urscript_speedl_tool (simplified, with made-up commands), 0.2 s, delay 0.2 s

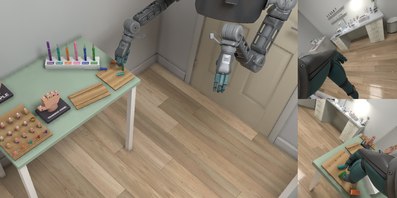R -43 1473 1521, 0 100 0, -50 0 -87, 18, tips 15 30 124, 24 64 125, 6 64 125, -10 40 66. L 392 1165 1124, 0 100 0, 19 0 98, 96, tips 15 12 123, 21 -106 124, 4 -106 125, -13 -107 122. Base. Camera 2301, 5 76 65, 100 -7 0

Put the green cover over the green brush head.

right: speedl(in_tool([-0.001, -0.001, 0.024, 0.00, 0.00, 0.00]), a=5)
right: rq_move(206)
right: set_thumb([0.000, 0.000, 0.000])
right: set_index([0.000, 0.000, 0.000])
right: set_middle([0.000, 0.000, 0.000])
right: set_ring([0.000, 0.000, 0.000])
left: speedl(in_tool([0.000, 0.000, 0.000, 0.00, 0.00, 0.00]), a=5)
left: rq_move(0)
left: set_thumb([0.000, 0.000, 0.000])
left: set_index([0.000, 0.000, 0.000])
left: set_middle([0.000, 0.000, 0.000])
left: set_ring([0.000, 0.000, 0.000])
set_base([0.000, 0.000, 0.00])
